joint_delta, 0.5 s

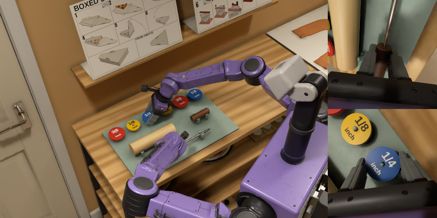R joints 93 25 63 60 103 47 -29, 708 -140 32, 37 33 -87, 67 -75 0, 63. L joints 102 24 61 106 47 60 -32, 535 15 44, 47 -18 -86, -81 30 -50, 27. Torso joints 754. Base. Camera -110 776 1365, 43 -54 -73, -81 -59 -4

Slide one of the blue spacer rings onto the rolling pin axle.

R532553549563540511495490 L562631503605429513525490
